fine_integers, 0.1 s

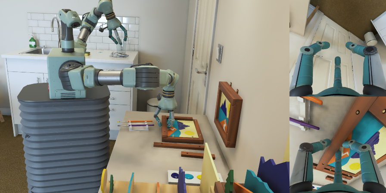R 495 -225 38, -1 0 -100, 96 -28 0, 31, tips 0 -29 147, 17 12 145, -17 12 145. L 333 280 392, 40 8 -91, -70 67 -24, 47, tips 0 32 147, 27 -16 146, -27 -16 146. Base. Camera 79 -1412 593, 23 92 -31, 97 -23 4
49457,-22479,3771,-25130,-18852,110,3078,0,-2879,14651,1709,1196,14493,-1670,1193,14548,33273,28040,39184,-11317,24869,-1256,4728,0,3174,14658,2728,-1590,14650,-2732,-1588,14648,0,0,0

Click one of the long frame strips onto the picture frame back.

49443,-22480,3767,-25134,-18854,107,3826,0,-3279,14651,2109,1396,14493,-2070,1393,14548,33266,28042,39187,-11318,24864,-1275,4721,0,3169,14662,2724,-1622,14698,-2728,-1621,14697,0,11,2
